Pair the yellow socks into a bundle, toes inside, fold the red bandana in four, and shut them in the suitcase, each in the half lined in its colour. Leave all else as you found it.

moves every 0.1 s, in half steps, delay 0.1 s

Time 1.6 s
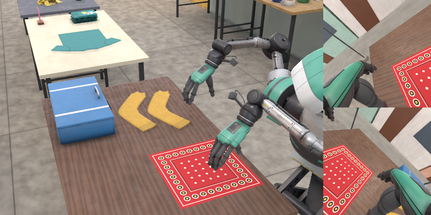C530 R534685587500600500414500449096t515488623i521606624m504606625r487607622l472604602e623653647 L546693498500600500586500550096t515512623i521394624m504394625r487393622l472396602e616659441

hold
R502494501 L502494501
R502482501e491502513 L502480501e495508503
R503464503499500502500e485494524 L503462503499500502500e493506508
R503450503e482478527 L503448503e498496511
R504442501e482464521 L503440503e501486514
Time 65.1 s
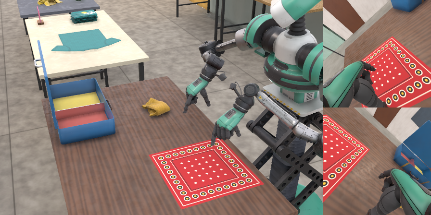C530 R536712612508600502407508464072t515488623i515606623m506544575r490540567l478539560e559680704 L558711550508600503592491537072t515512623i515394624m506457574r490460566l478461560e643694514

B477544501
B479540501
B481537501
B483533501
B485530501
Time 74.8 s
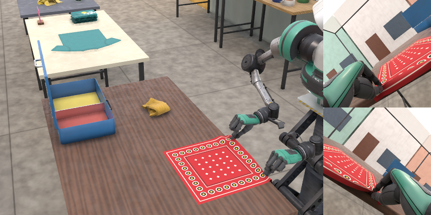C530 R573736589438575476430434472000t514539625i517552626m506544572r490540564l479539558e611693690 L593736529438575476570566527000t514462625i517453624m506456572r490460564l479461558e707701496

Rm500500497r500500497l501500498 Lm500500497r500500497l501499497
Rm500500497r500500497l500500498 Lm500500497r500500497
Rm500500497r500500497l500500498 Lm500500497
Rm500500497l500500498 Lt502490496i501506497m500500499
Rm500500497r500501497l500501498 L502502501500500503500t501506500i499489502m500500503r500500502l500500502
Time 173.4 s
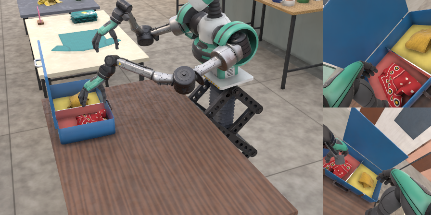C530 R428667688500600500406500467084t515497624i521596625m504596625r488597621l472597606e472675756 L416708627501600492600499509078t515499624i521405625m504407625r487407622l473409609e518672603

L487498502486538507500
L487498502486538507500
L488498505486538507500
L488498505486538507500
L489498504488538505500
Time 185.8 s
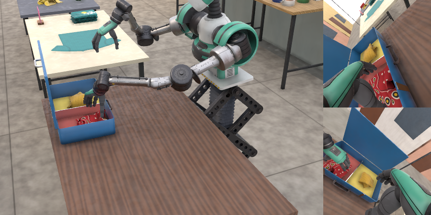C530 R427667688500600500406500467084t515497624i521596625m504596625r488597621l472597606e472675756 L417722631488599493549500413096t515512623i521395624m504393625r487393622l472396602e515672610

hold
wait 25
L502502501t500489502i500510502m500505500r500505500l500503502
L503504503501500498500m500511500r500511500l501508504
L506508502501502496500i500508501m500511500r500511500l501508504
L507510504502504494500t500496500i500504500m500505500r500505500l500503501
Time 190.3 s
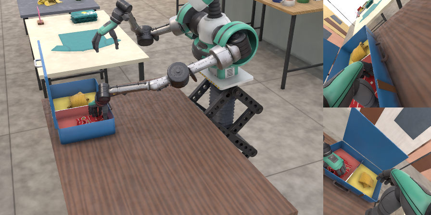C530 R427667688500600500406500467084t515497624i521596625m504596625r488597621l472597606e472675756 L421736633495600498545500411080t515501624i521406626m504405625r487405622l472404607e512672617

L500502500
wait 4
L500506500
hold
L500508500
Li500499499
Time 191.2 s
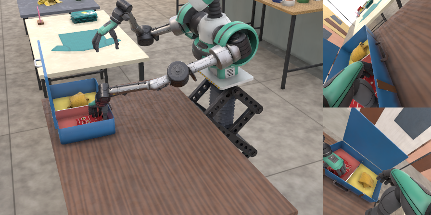C530 R428667688500600500406500467084t515497624i521596625m504596625r488597621l472597606e472675756 L421736633495600498545500411080t515501624i521406626m504406625r487405622l472404607e512672618

Lm500500501
L501508498500500500500t500499500
hold
L501508498
Li500500501
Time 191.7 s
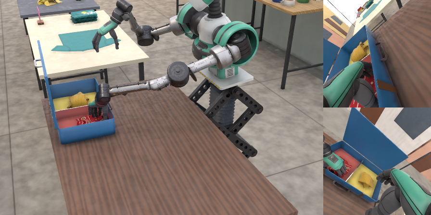C530 R428667688500600500406500467084t515497624i521596625m504596625r488597621l472597606e472675756 L421736633495600498545501411081t515501624i521405625m504406625r487405622l472404607e512672618

hold
Lt499498500
Lt499500500i500499500m499498500r500499500l500499499
Lt499506500i500492500m499491500r500493500l500494497
L500508497t499512498i500488498m499484499r500490500l499491496
L500508497500500500500t499514497i500488497m500483499r500490500
L500508494t500512496i500495498m500487499l500497498
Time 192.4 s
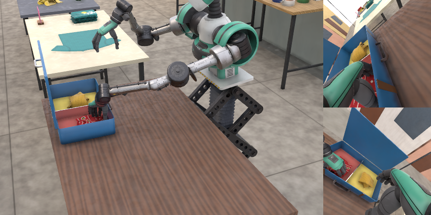C530 R428667688500600500406500467084t515497624i521596625m504596625r488597621l472597606e472675756 L421736633495600498545500411096t515507624i521396625m503396625r487397622l472397603e512672618

Lt500508497i500498500
L500506497t501502499
L498504499501500498500t500497502i500502501m500499500
L498506499m500501500
Lt500496502m500503500
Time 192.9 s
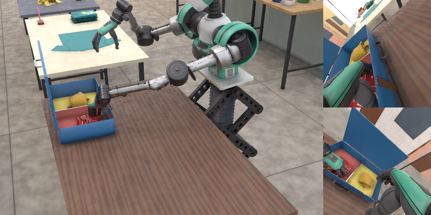C530 R428667687500600500406500467084t515497624i521596625m504596625r488597621l472597606e472675756 L421737632494600499545502411096t515516621i521393624m504387625r487393622l473399604e511670620

L500506497t500495502m500504500
L500508497500500500500m500504500
L500508497t499494502m500505501
hold
Lt499493502i499501500m499504501
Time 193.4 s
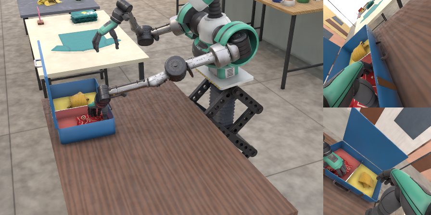C530 R428667688500600500406500467084t515497624i521596625m504596625r488597621l472597606e472675756 L421737632494600499545502411096t516515622i521394624m504390624r487393622l473399604e509667623

Lm499505501
Lt498493502m499506501
Lt498492502m500506501
Lm500506501
L498500499t499486503i500510502m500508501r500505500l499505502
L498494499t499483503i500515502m500512501r500510500l500509504e506510487
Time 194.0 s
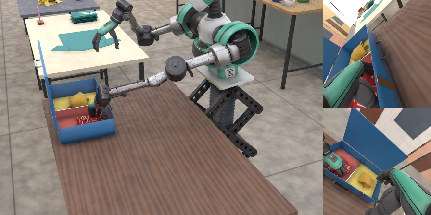C530 R428667688500600500406500467084t515497624i521596625m504596625r488597621l472597606e472675756 L421737631494600499545502411096t516514622i521394624m504392624r487393622l473399604e509667623

L497484497t500482502i501515501m500513501r500511500l500511505
L497470497t500488500i501511500m500512500r500511500l500505502
L495452496i500503500m500510500r500511500
L494442495500496500500i500503500m500505500r500504500
L494436489501490498500t500498500i500501500m501500500r500505500l500503500
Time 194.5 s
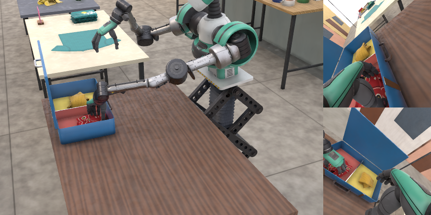C530 R427667688500600500406500467084t515497624i521596625m504596625r488597621l472597606e472675756 L420731631495600499545502411068t515494625i521412626m504410625r487409622l473411609e511669618

L493436483501480496500t500493500i500504500m500499500r500506500l500504500e513494458
L496436478502472494500t500499500i500499500m500501500r500503500l500501500e517492453
L497436473502466494500t500501500i500500499m500503500l500498500e517494453
L497440473501462496500i500499500r500498500l500499500
L499454480503460497500t500502500l500499500
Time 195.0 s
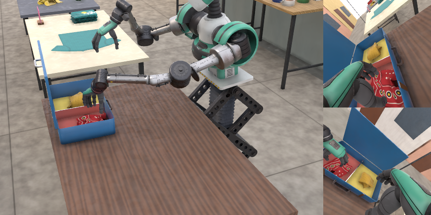C530 R427667688500600500406500467084t515497624i521596625m504596625r488597621l472597606e472675756 L418714626498600500563501422063t515491624i521414625m504413625r487414622l473412609e515668606

L499466486503460500500l500499500
L501478490502460501500
L501482493500460503500
L501484496503460503500
L501484496503460503500
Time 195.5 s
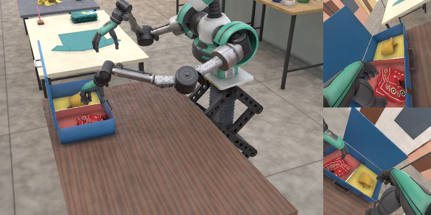C530 R427667688500600500406500467084t515497624i521596625m504596625r488597621l472597606e472675756 L418707623498600500584502445064t515493624i521413626m504413625r487413622l473411609e520670599

L500486494502460504500
L500484494500460503500
L501484496500460503500
L502484494500460503500
L502484494500460503500
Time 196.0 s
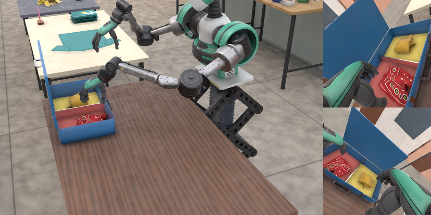C530 R427667688500600500406500467084t515497624i521596625m504596625r488597621l472597606e472675756 L418703622495600500597505477064t515493624i521413626m504413625r487413622l473411609e524672594

L500484494502462504500
L498484496503464503500
L501488496502468501500
L501490498500476500500
L501494498499484502500
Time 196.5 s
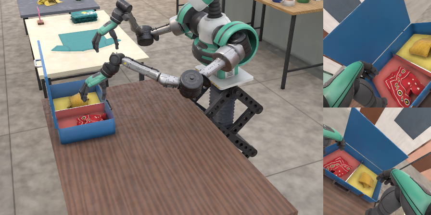C530 R427667688500600500406500467084t515497624i521596625m504596625r488597621l472597606e472675756 L418699620492600499599508511064t515493624i521413626m504413625r487413622l473411609e524672594

hold
hold
hold
Rt500505500i500494500m500495500r500495500l500499501 L498484499499500504500
Rt500510500i500488500m500490500r500489500l500494503 L498462499496498510500
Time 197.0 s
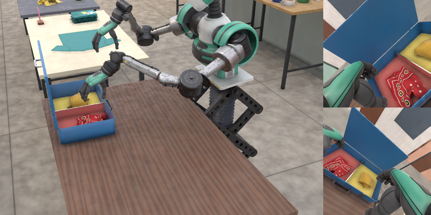C530 R427667688500600500406500467084t515497624i521596625m504596625r488596621l472597606e472675756 L418698620491600499598509516064t515493624i521413626m504413625r487413622l473411609e524672594

Rt500512500i500487500m500488500r500487500l500491503 L498430496496494520500
Rt500512500i500487500m500488500r500487500l500489502 L497406495493492526500
Rt500511500i500487500m500488500r500488500l500489501 L494390492491492532500
Rt500511500i500490500m500488500r500489500l500488500 L485390490491492535500
Rt500509500i500495500m500495500r500495500l500495500 L467402480491490535500
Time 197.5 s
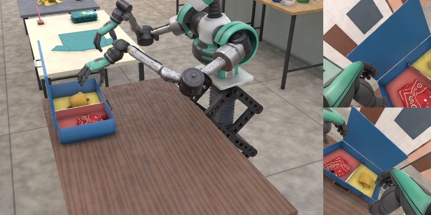C530 R428667688500600500406500467044t515516624i521574625m504576625r488576621l472580609e472675756 L416675618468594491592533520064t515493624i521413626m504413625r487413622l473411609e525668591

Rt500502500i500498500m500496500r500497500l500496500 L449418467491490535500
Rt500503500l500497500 L430432455491490535500
Ri500498500 L418444448491490535500e477476520
Rt500507499i500496500m500498500 L411450447492492533500
Rt500501500i500500501m500499500 L408454447492492530500
